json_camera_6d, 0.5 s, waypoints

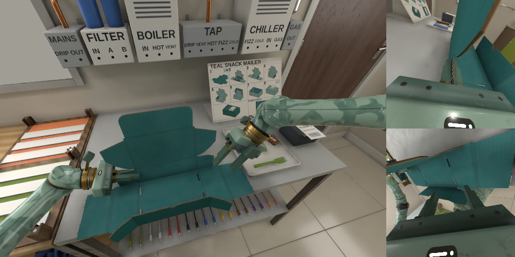R 101 113 485, -54 74 41, 82 34 46, 62. L -199 161 536, 95 1 32, 24 63 -73, 3. Base. Head -14 42. Camera 1314, 0 -74 -67
{"right": {"position": [0.101, 0.113, 0.485], "rotation": [-0.203, -0.586, 0.785, 0.820, 0.336, 0.463], "gripper": 0.062}, "left": {"position": [-0.199, 0.161, 0.536], "rotation": [0.213, -0.773, -0.597, 0.241, 0.634, -0.735], "gripper": 0.003}, "base": [0.000, 0.000, 0.000], "head": [-0.243, 0.735]}

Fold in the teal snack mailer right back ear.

{"right": {"position": [0.122, 0.108, 0.530], "rotation": [0.336, 0.068, 0.939, 0.597, 0.756, -0.269], "gripper": 0.062}, "left": {"position": [-0.199, 0.161, 0.536], "rotation": [0.212, -0.770, -0.602, 0.241, 0.638, -0.731], "gripper": 0.000}, "base": [0.000, 0.000, 0.000], "head": [-0.242, 0.734]}
